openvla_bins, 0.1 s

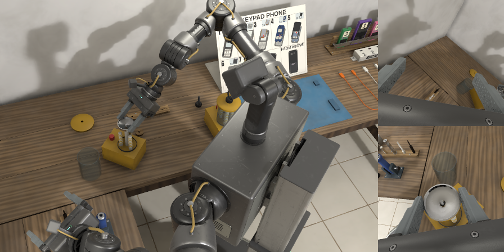R -214 -12 1565, -63 75 20, -61 -64 47, 57. L -325 211 1086, -69 -26 67, 61 -70 36, 110. Base. Camera 1405, 7 -64 -77

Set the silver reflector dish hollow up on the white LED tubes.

128 128 129 128 128 128 119 128 128 128 128 128 128 255 128 128 128
